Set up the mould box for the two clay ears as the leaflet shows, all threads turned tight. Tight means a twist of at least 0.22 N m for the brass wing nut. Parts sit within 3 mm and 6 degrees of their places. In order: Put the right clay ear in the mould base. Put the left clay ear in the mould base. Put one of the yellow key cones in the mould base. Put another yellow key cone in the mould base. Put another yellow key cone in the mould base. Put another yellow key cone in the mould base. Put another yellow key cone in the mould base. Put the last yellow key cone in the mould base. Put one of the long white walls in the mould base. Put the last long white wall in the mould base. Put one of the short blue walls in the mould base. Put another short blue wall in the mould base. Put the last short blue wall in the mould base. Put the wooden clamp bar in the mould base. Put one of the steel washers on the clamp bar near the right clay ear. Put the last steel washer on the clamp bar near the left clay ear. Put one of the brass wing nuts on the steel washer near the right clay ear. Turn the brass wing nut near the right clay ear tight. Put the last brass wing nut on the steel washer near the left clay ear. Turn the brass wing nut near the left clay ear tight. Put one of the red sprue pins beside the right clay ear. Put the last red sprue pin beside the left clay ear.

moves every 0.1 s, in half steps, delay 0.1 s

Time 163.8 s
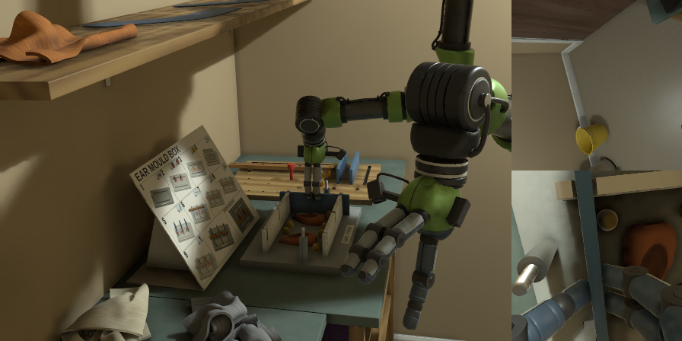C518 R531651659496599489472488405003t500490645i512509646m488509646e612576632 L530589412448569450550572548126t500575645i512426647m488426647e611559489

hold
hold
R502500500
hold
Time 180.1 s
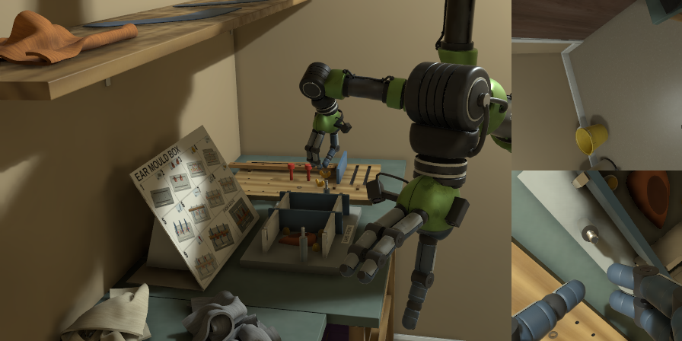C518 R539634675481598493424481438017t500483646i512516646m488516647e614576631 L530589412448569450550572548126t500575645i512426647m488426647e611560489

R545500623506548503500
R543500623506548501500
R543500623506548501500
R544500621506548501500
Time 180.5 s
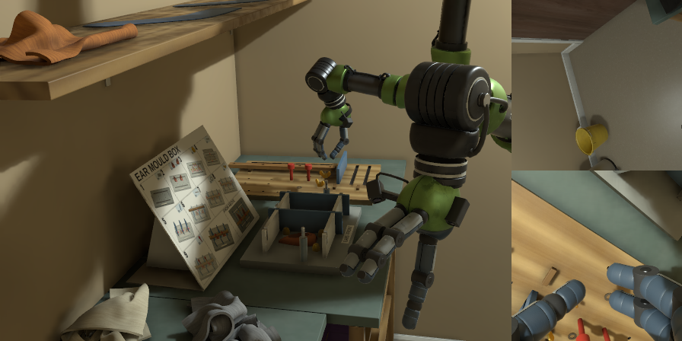C518 R546634696479598501410481461017t500483646i512516646m488516647e610576634 L530589412448569450550572548126t500575645i512426647m488426647e611560489

R546500621506548501500
R546500621508548502500
R543504623508548500500
R544510621506548499500
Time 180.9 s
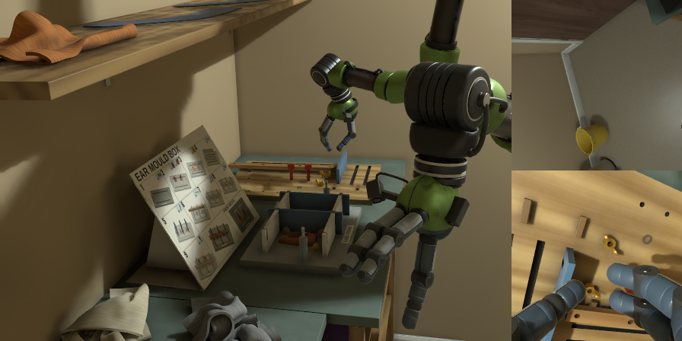C518 R553634716479597510403480487017t500483646i512516646m488516647e605575642 L530589412448569450550572548126t500575645i512426647m488426647e611560489

R544520621506546499500
R541538612506544499500
R537556601506540499500
R529564573504530499500
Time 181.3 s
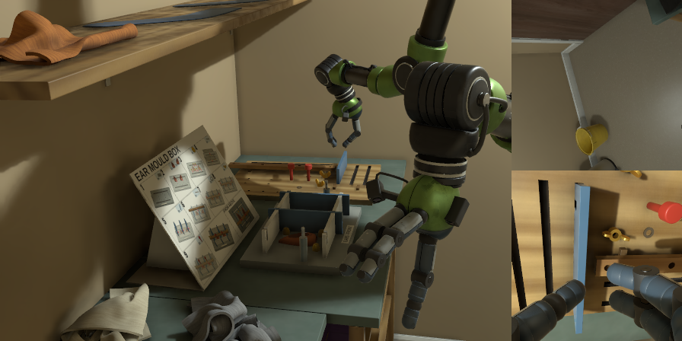C518 R560638736483597518403481512017t500483646i512516646m488516647e599572654 L530589413448569450550572548126t500575645i512426647m488426647e611560489

R518562542
R509544518502508500500
hold
hold
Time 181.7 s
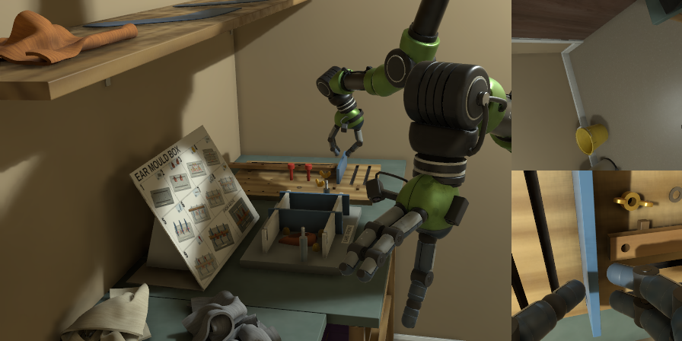C518 R562648744485597521404481522017t500483646i512516646m488516647e596569663 L530589413448569450550572548126t500575645i512426647m488426647e611559489

hold
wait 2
R502500500
R500504500
R500510498
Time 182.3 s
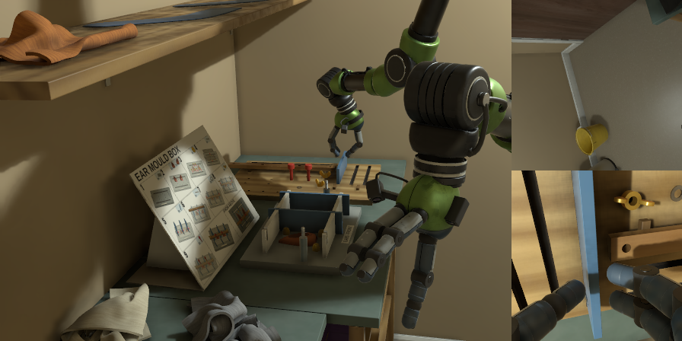C518 R562648744485597521404481522017t500483646i512516646m488516647e596569664 L530589413448569450550572548126t500575645i512426647m488426647e611559489

R500512498
R500514498
R502514500
R502514500
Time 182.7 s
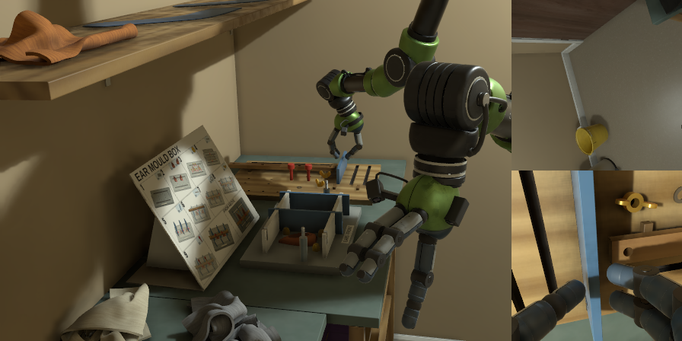C518 R562650743485597521404481522017t500483646i512516646m488516647e595568664 L530589413448569450550572548126t500575645i512426647m488426647e611560489

R502512500
R502512498
R502512500
R502512500
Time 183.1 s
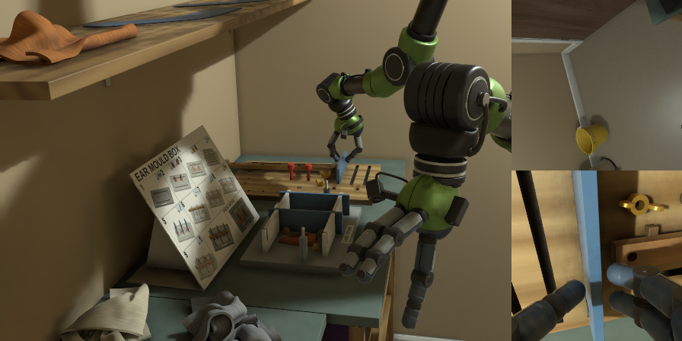C518 R562653743485597521404481522017t500483646i512516646m488516647e595568665 L530589413448569450550572548126t500575645i512426647m488426647e611560489

R502512500
R502510500
R502508498
hold
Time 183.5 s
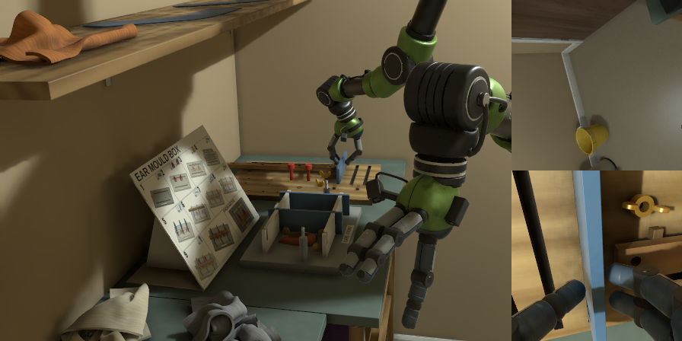C518 R562655744485597521404481522017t500483646i512516646m488516647e594568666 L530589413448569450550572548126t500575645i512426647m488426647e611560489

hold
hold
Rt500505500i500495500m500495500
hold
R502498500t500505500m500495500
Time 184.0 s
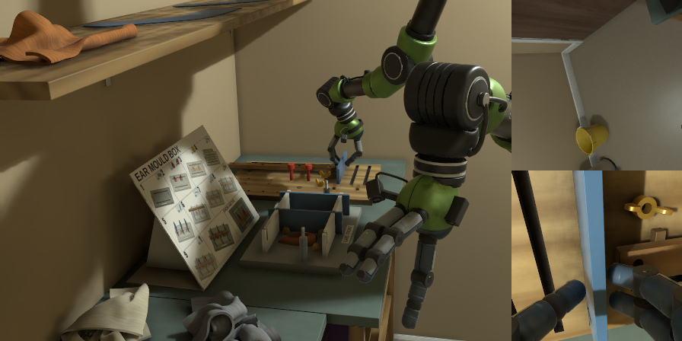C518 R562656743485597521404481522015t500484646i512516646m488516647e594567666 L530589413448569450550572548126t500575645i512426647m488426647e611560489

Rt500505500i500495500m500495500
Rt500501500i500495500m500495500
Rt500503499i500498499m500498499
Rt500514493i500491495m500491495
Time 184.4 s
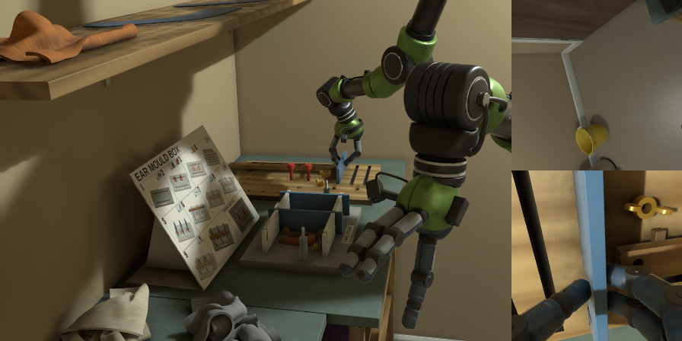C518 R562656743485597521404481522007t500488646i512511647m488511647e594567666 L530589413448569450550572548126t500575645i512426647m488426647e611560489

Rt500524487i500485492m500484492
Rt500527484i500481490m500480490
R502494500t500525486
R502490500
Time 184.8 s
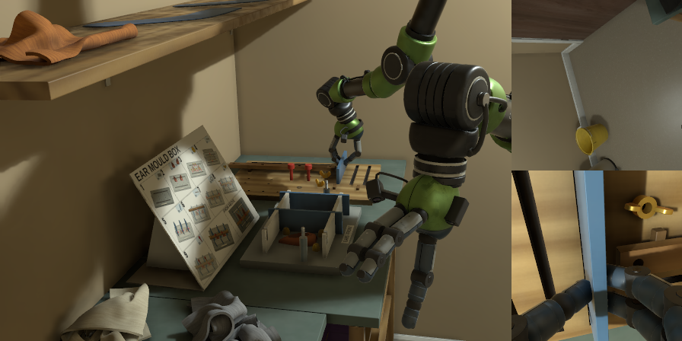C518 R562656743485597521404481522003t500490644i512510646m488510646e594567666 L530589413448569450550572548126t500575645i512426647m488426647e611560489

R502486498
R502476498
R500456498
R499430494
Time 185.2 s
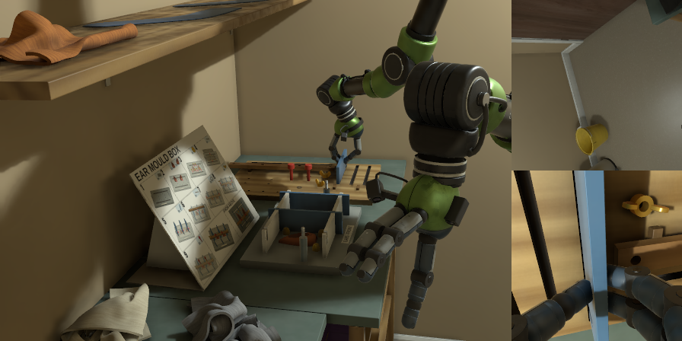C518 R562654743485597521404481522003t500490644i512510646m488510646e595568665 L530589413448569450550572548126t500575645i512426647m488426647e611560489

R496404481502494500500
R489392461502488500500
R480392435502480500500
R472406411502472500500
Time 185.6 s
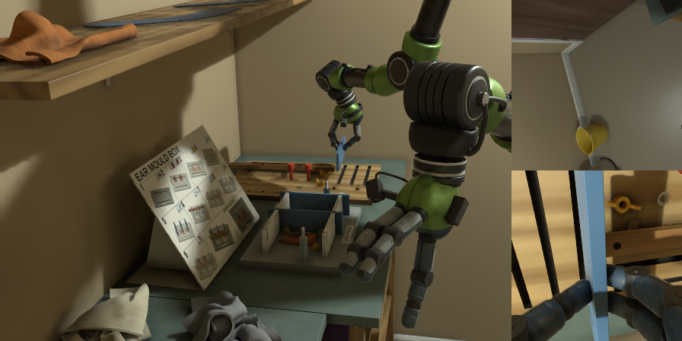C518 R561640741485596522404480519003t500490644i512510646m488510646e597571659 L530589413448569450550572548126t500575645i512426647m488426647e611560489

R466430392502466500500
R461452378502462502500
R458472372500460502500
R457484367500458500500
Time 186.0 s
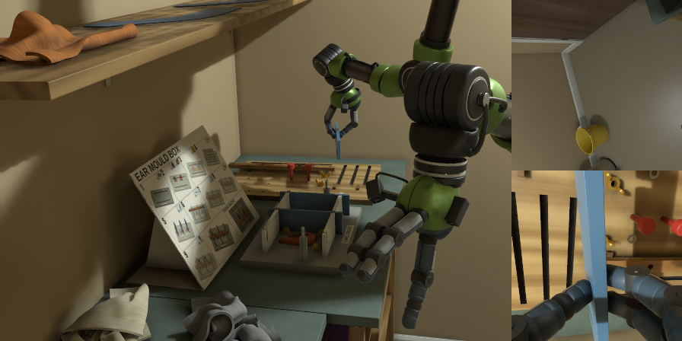C518 R555627725481596520402480502003t500490644i512510646m488510646e602574646 L530589412448569450550572548126t500575645i512426647m488426647e611560489

R457494367500458500500
R457498367500458502500
R456500369500458502500
R456500369500458502500
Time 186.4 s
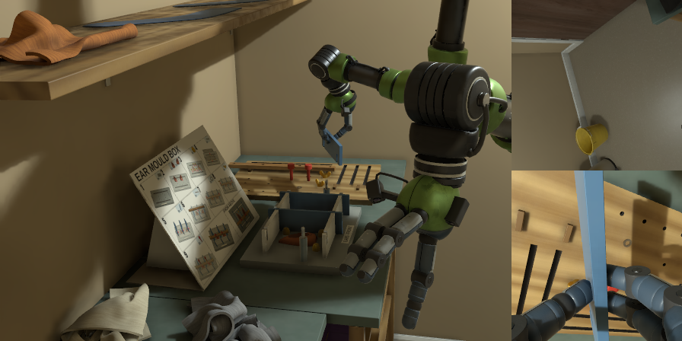C518 R548625703477596516404480479003t500490644i512510646m488510646e610576635 L530589412448569450550572548126t500575645i512426647m488426647e611560489

R454500369500458502500
R455500367499458504500
R455500367499458504500
R457500367497456504500
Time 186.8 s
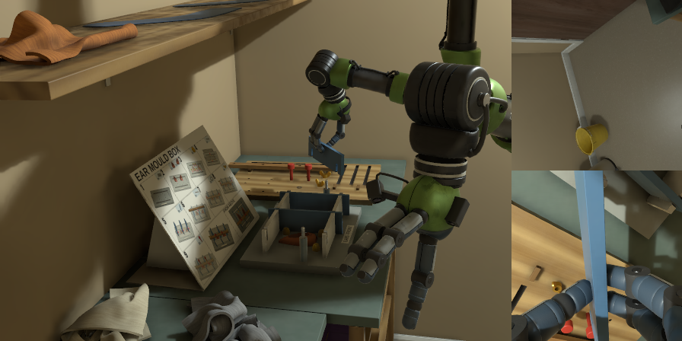C518 R540625681473596511412480457003t500490644i512510646m488510646e617576630 L530589412448569450550572548126t500575645i512426647m488426647e611560489

R454500369497456504500
R454500369498458502500
R454500369498458502500
R452500368498458502500
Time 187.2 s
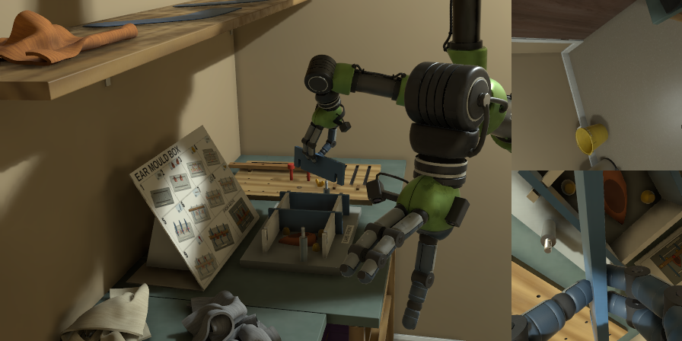C518 R532625658470595503426479437003t500490644i512510646m488510646e620576630 L530589412448569450550572548126t500575645i512426647m488426647e611560489

R452500368498458502500
R452500368498458502500
R452500368498458500500
R454504369498456500500
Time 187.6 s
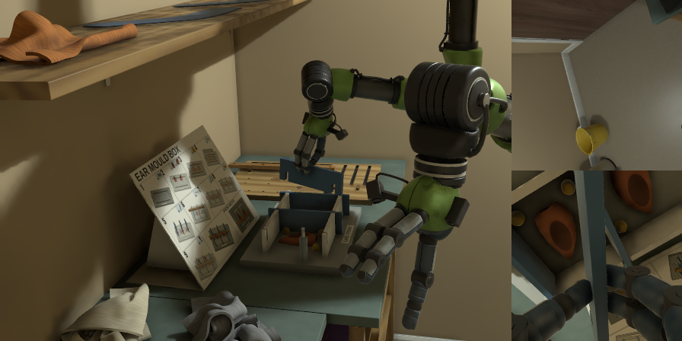C518 R525625639470595497440479423003t500490644i512510646m488510646e617576631 L530589412448569450550572548126t500575645i512426647m488426647e611560489

R452510368498456500500t500523487i500480490
R454518371498458498500
R456532379498462498500
R463544399499468496500
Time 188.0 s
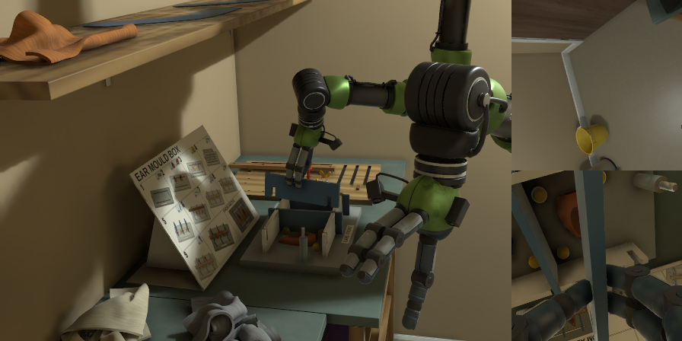C518 R516627614473596489464479409003t500490644i512510646m488510646e608576629 L530589412448569450550572548126t500575645i512426647m488426647e611560489

R476548432499478494500
R488540465499488494500
R496524489
R500512498
